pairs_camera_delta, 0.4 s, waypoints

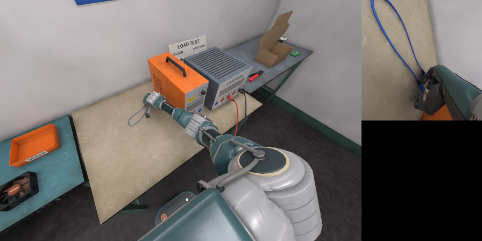R -205 -117 901, 22 12 97, -91 -34 25, 12, tips 17 28 107, 18 66 108, 6 44 75, -10 40 66, -21 39 60. Base. Head -32 55. Camera 678, 0 -57 -82

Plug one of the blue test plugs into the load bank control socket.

position x=+5 y=+5 z=+3 grip=-1 thumb thumb_x=+0 thumb_y=+1 thumb_z=+0 index index_x=+0 index_y=+0 index_z=+0 middle middle_x=+0 middle_y=+0 middle_z=+0 ring ring_x=+0 ring_y=+0 ring_z=+1 little little_x=+0 little_y=-1 little_z=+0 | base forward=+0 left=+0 turn_left=+0.0
